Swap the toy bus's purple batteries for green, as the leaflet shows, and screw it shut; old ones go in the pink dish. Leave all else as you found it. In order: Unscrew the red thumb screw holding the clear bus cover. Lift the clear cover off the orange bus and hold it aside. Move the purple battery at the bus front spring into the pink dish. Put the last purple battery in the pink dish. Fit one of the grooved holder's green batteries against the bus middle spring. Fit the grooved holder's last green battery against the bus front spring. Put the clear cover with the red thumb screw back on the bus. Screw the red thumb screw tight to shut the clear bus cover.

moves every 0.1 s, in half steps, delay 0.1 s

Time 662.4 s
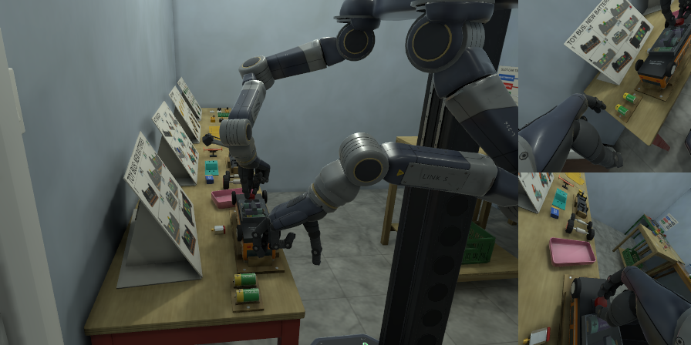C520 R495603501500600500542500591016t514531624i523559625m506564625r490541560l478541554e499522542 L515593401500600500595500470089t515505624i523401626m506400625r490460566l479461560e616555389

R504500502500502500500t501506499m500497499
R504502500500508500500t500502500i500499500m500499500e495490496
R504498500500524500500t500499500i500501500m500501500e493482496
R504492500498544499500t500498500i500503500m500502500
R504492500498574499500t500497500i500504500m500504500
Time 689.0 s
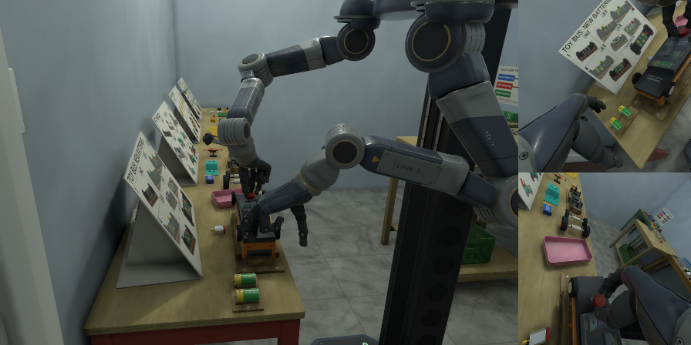C520 R495603500501600499552500585024t516528624i524567625m506567624r489543556l478542551e498520541 L510592418500600500597500477089t515505624i523401626m506400625r490460566l479461560e608561395

R500500509500592500500t499491501m500508501r500500505e523526545 L470494606500486500500
R500500509500572500500r500499503l501499506 L470494606500486500500
R502502510500542500500t500498500m501502500r500500502l501500503 L472496607499486502500
R501508507500518500500t500499500r500500502l500500503 L475502606499484502500
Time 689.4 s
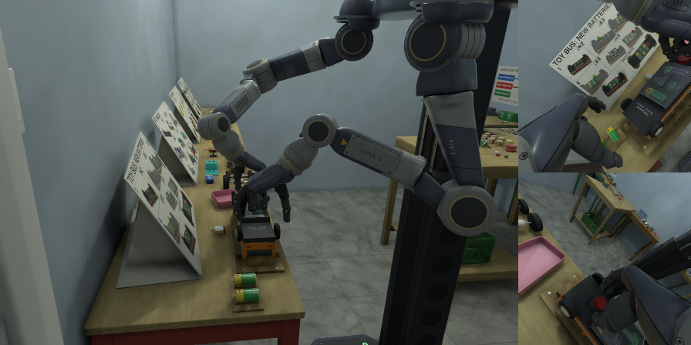C520 R495603501500600500593500537046t515517625i524578625m506577625r490541561l478540556e503525551 L502591444500600500599500489089t515505624i523401626m506400625r490460566l479461560e591570411

R502516505r500500502l500500502 L480506604500482500500
R502518501t500499500r500500502 L487518603500480500500
R502518501r500500502 L495532600500480500500
R503516499r500500502 L502546581500482500500
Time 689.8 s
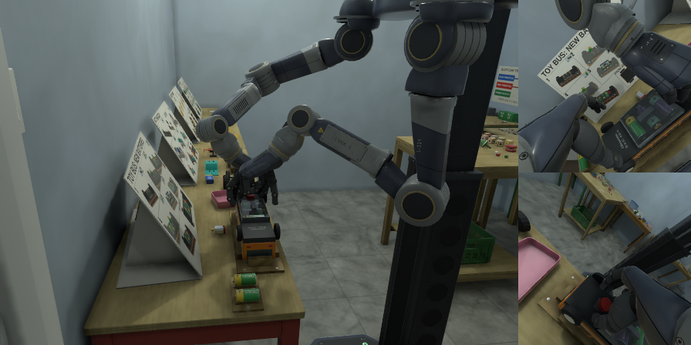C520 R495606502501600500594499533047t515516625i524578625m507578625r490541563l478540558e503526551 L498593464500600500600500502089t515505624i523401626m506400625r490460566l479461560e583571422

R503512499l501499501 L504556555501486503500
R503508499r500499501 L503554530
R503510499 L504544511502498501500
R501512498 L502526501
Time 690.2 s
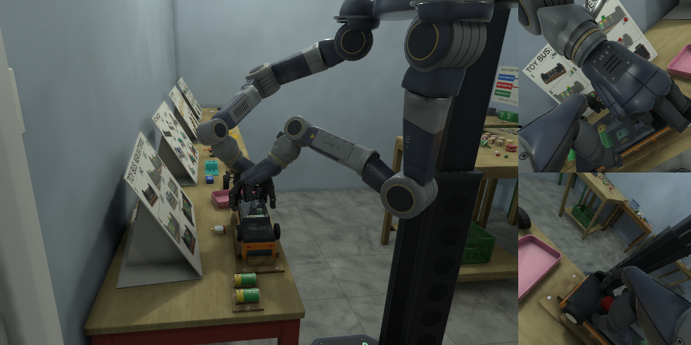C520 R495608502500600500594500533047t515516624i524577625m507578625r490540566l479539560e504527550 L498605478500600500599500512089t515505624i523401626m506400625r490460566l479461560e580571427

R501512498500500500500
Rm499500500
hold
Ri499500500
Rm500500501
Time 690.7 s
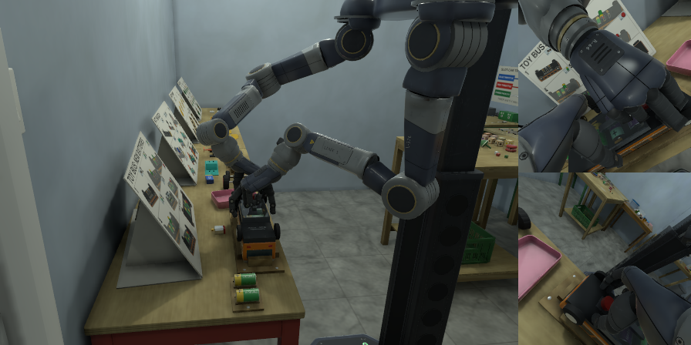C520 R495608502500600500594500533047t515516624i524578625m506578625r490540566l479539560e504528550 L498607478500600500599500512089t515505624i523401626m506400625r490460566l479461560e580571427

hold
hold
L501498498
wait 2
Lt500497500m500502500
Lt500494500i500504500m500505500
Lt500494500
Lt500494500m500505500
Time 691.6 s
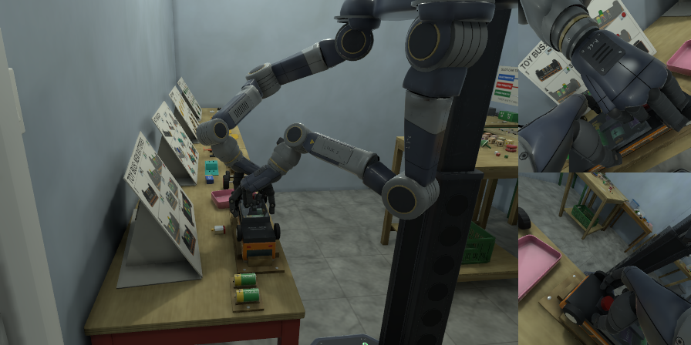C520 R495608502500600500594500533047t515516624i523578625m506578625r490540566l479539560e504528550 L498607478500600500599500512082t515501624i523404626m506404625r490460566l479461560e580571427

Lt500494500i500503499m501505500
Lt500494500i500503500m501505500
Ri500499501 Lt500499500i500504500m500505500
Li500505500m500505500
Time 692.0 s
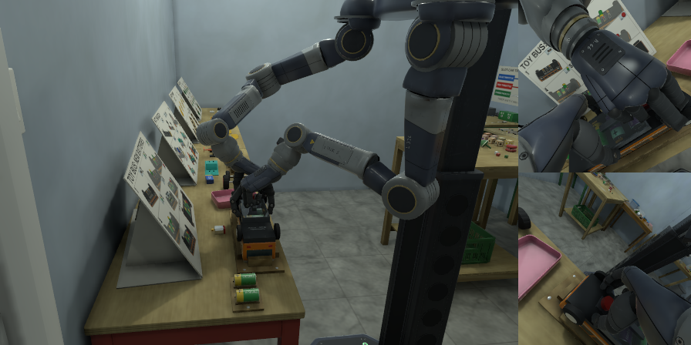C520 R495608502500600500594500533047t515516624i523578625m506578625r490540566l479539560e504528550 L498607478500600500599500512073t515496624i523408625m507409625r490460566l479461560e580571427

Lm499500500
Rm500501501 Lt500496501i501500500m500501500
Lt501476499i500508500m500510499r500499499l500500499
Rt499500500 Lt502459494i499517500m500519497r500500497l501500497
Lt503450488i498524498m499524495
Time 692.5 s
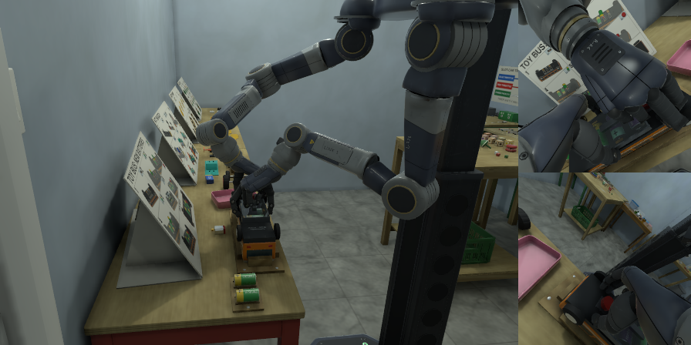C520 R495607502501600500594499533047t515516624i523577626m506577626r490540566l479539560e504528550 L498607478500600500599500512070t515496625i524410625m506411625r490460565l479461559e580571427

Ri501501500 Lm499524495r500500497l501499497
Rt499501500 Lt504451487i498525497m499526494r500500497l501500497
Li498525498l500500498
Rm500502500 Lr500500497l500500498
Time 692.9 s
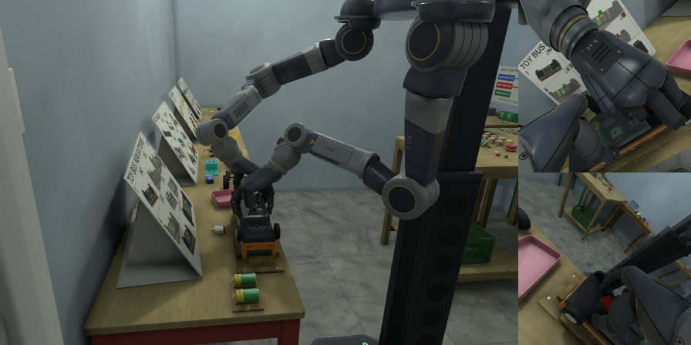C520 R495608502501600500595499533047t515516624i524577626m506577625r490540566l479539560e504528550 L498607478500600500599500512067t515494625i523411625m506411625r490460562l479460556e580571427

Ri500501499
Li499525498r500499497l500499498
hold
Rm500501501
L500498500r500499499l500499499
